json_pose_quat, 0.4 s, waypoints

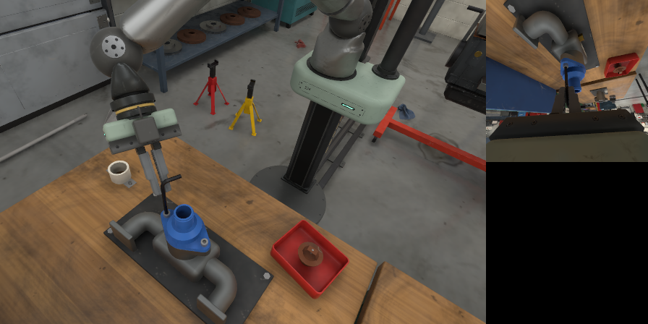R 754 -26 185, 28 63 -73, -92 40 0, 6. Base. Camera 944 229 583, -60 -33 -73, -58 81 11
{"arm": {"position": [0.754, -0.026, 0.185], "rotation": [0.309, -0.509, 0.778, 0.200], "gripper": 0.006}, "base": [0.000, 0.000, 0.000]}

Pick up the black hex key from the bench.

{"arm": {"position": [0.753, -0.025, 0.183], "rotation": [0.317, -0.468, 0.805, 0.181], "gripper": 0.000}}
